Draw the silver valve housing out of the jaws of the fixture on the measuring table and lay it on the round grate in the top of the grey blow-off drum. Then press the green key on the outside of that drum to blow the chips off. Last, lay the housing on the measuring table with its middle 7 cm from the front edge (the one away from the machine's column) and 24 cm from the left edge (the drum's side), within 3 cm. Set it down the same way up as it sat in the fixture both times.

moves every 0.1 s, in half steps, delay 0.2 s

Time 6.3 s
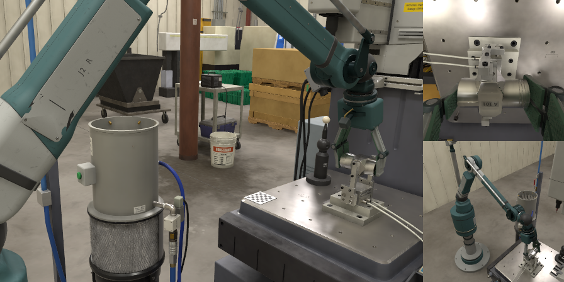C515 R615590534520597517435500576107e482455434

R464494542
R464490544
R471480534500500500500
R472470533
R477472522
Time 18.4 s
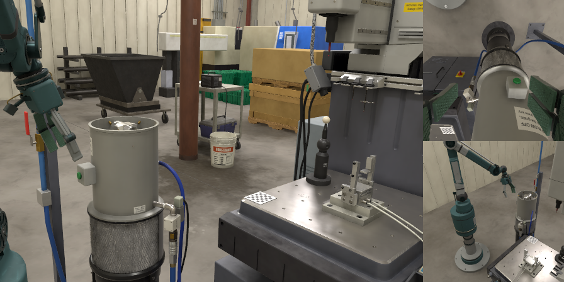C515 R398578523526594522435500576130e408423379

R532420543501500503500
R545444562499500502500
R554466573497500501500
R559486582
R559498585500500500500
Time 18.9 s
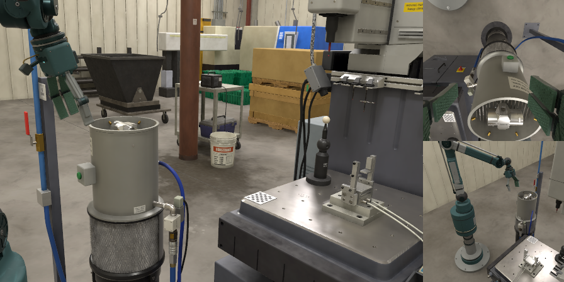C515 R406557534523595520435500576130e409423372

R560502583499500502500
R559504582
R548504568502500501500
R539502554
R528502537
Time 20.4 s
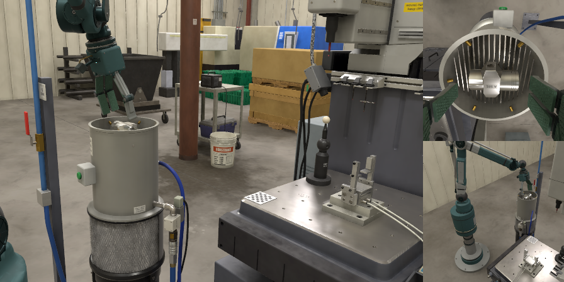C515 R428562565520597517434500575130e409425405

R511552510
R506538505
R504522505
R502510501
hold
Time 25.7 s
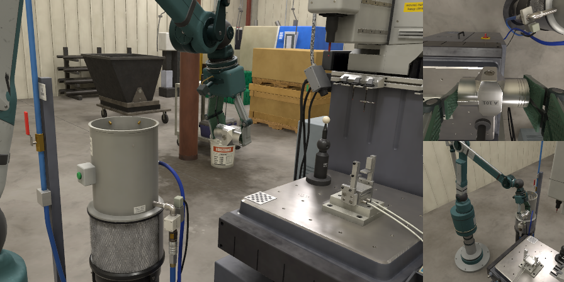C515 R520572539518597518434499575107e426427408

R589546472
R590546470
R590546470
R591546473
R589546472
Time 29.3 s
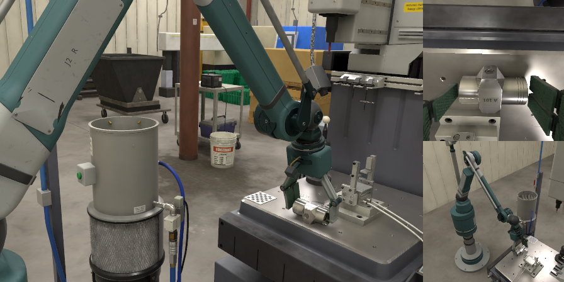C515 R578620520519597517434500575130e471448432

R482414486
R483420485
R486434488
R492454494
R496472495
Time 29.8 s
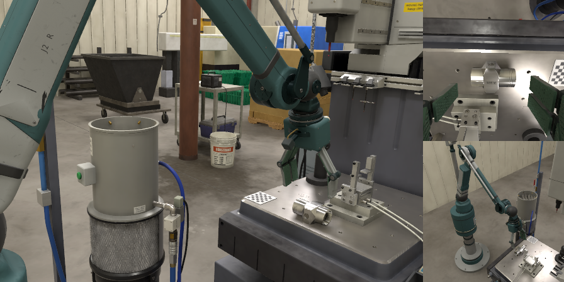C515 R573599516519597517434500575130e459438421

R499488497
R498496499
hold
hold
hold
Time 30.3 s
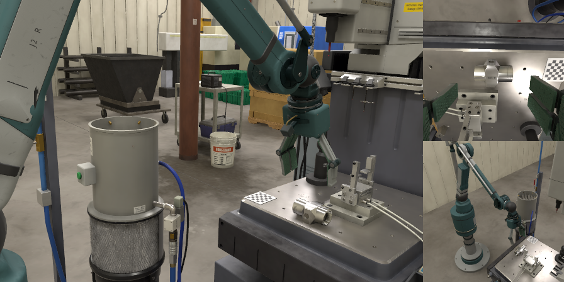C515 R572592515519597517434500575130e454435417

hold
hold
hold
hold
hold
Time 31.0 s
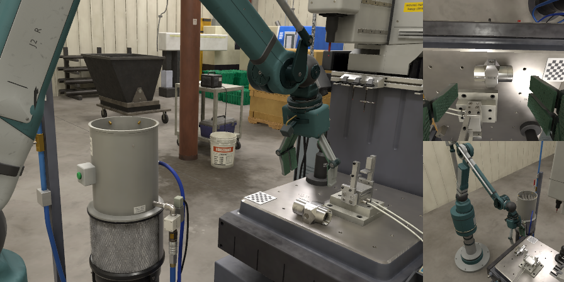C515 R572592515520597517434500575130e454435417

done
